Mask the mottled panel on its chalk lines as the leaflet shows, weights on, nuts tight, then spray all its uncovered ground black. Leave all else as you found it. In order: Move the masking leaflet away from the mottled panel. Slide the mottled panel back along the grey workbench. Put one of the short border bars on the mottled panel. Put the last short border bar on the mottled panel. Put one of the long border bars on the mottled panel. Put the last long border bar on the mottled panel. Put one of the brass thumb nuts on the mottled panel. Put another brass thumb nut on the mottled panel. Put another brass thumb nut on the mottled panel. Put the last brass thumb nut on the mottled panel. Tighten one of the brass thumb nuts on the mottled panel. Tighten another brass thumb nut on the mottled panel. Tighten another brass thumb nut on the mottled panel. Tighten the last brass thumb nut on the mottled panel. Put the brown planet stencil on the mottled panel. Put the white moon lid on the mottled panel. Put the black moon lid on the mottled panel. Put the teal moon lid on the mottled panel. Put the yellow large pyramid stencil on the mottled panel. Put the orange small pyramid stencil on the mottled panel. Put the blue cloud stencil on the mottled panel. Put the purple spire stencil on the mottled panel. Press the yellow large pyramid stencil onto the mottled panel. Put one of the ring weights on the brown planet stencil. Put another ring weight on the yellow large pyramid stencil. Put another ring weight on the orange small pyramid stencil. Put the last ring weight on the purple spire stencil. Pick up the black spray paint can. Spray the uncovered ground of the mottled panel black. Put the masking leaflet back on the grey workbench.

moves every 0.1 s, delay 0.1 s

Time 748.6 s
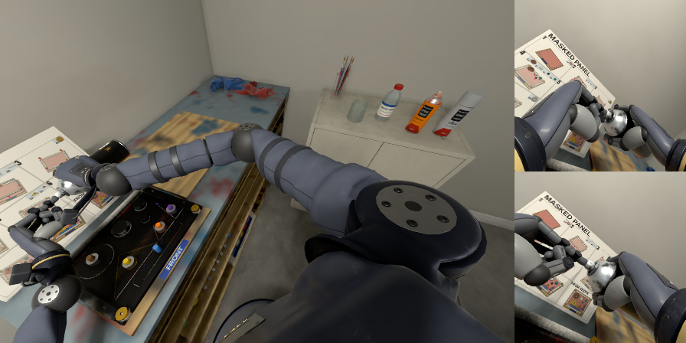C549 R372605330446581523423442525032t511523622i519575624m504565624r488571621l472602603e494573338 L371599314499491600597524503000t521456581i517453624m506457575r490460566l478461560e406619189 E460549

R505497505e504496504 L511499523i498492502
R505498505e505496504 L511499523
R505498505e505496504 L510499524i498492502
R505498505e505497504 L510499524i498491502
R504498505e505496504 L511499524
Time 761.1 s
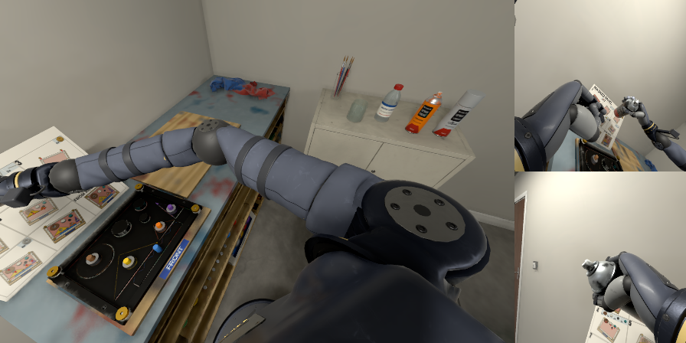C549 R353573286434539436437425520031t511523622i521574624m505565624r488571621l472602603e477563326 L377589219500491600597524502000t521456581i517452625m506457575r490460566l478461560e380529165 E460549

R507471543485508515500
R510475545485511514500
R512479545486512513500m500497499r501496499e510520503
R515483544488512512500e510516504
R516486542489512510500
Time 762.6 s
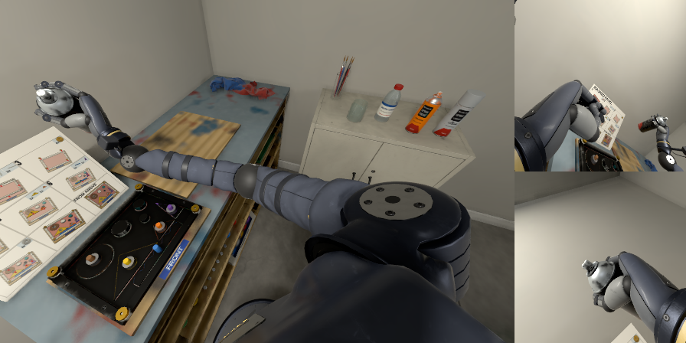C549 R377553351406469490510442581031t510524622i521574624m505565624r489570621l472602603e495596326 L377589219500491600597524502000t521456581i517452625m506457575r490460566l478461560e380529165 E460549

R524507524494511502500
R525508523494511501500
R525510522493510501500
R525511521493510501500
R526512520494511500500e511513493
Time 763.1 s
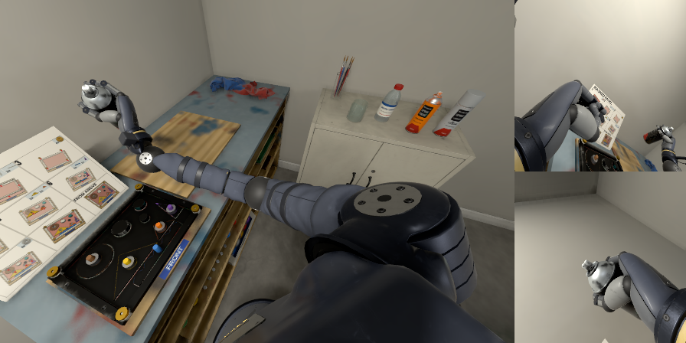C549 R390558366407467513528453584031t510523622i521574624m505565624r489571621l472602603e501605322 L377589219500491600597524502000t521456581i517452625m506457575r490460566l478461560e380529165 E460549

R527512520494511500500t505525494i499485498r500496499e511512494
R528512520493510500500e511512493
R529514518493510500500e511512492
R531516517493511500500e513511494
R532517517492511500500e517507501
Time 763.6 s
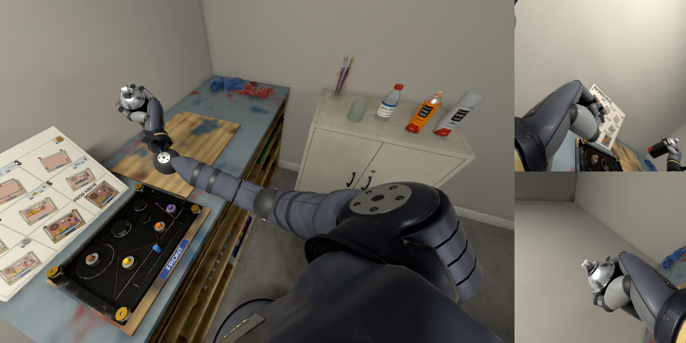C549 R405565378411470535545464582031t511523622i520574624m504565624r488570621l472602603e508612318 L377589219500491600597524502000t521456581i517452625m506457575r490460566l478461560e380529165 E460549

R535518516492511500500e522504507
R537520515492512499500e523504505
R540522514491512498500e521510495
R542523512491512498500e518515486
R543525510491512498500e519515485
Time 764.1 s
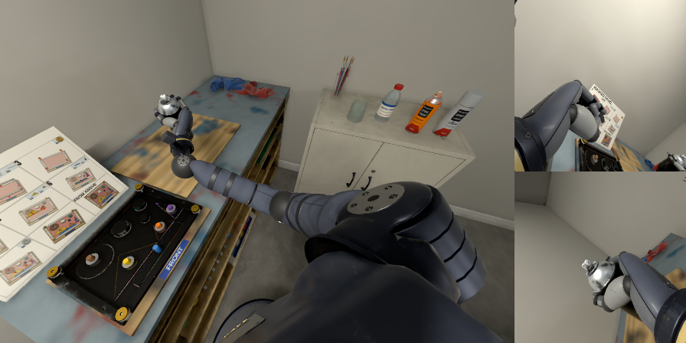C549 R425577387421479558562476575031t511523622i520574624m504565624r488570621l472602603e519616318 L377589219500491600597524502000t521456581i517452625m506457575r490460566l478461560e380529165 E460549

R540523508491511498500e518511488
R524513505494506499500
R507504502498502500500
hold
hold
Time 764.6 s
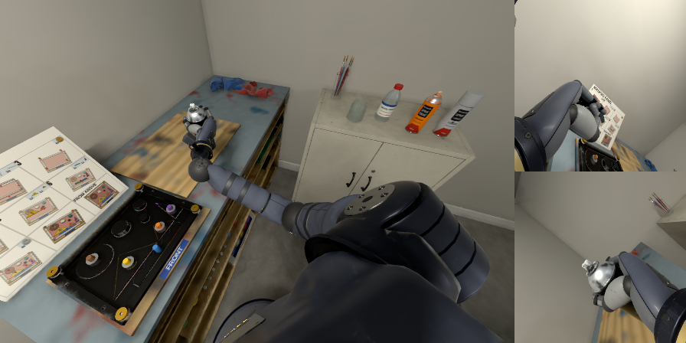C549 R441587392430489571572483568031t511523622i520574624m504565624r488570621l472602603e526621313 L377589219500491600597524502000t521456581i517452625m506457575r490460566l478461560e379529165 E460549

R500498499
hold
hold
R519512503495505499500
R537525506491509498500
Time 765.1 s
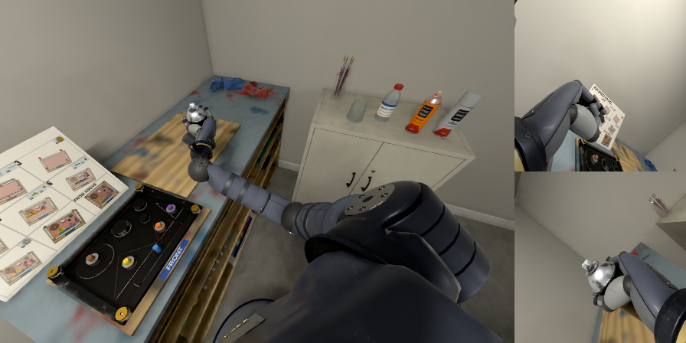C549 R441587392430489571572483568031t511523622i520574624m504565624r488570621l472602603e526621313 L377589219500491600597524502000t521456581i517452625m506457575r490460566l478461560e380529165 E460549

R543532507490510499500
R540534507490509500500
R529535505492507500500
R518534503495505499500e510504493
R508529502e506502496
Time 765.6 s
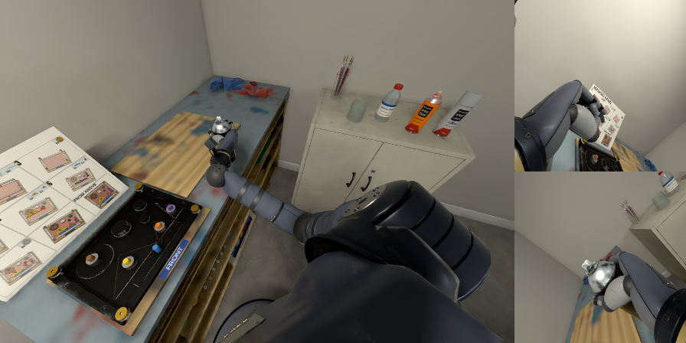C549 R461604396442503582581493558031t511523622i520574624m505565624r488570621l472602603e535626306 L377589219500491600597524502000t521456581i517452625m506457575r490460566l478461560e379529165 E460549

R503521501e502501497
R500510499e500501498
Re499500500
hold
hold
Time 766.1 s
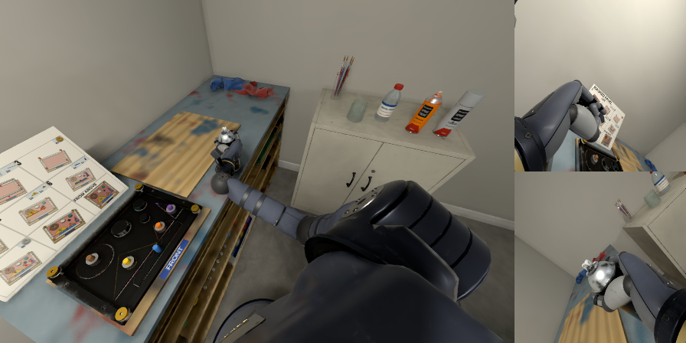C549 R463614396444504583583493556031t511523622i520574624m505565624r488570621l472602603e537627304 L377589219500491600597524502000t521456581i517452625m506457575r490460566l478461560e380529165 E460549

hold
hold
hold
hold
Rt505526494
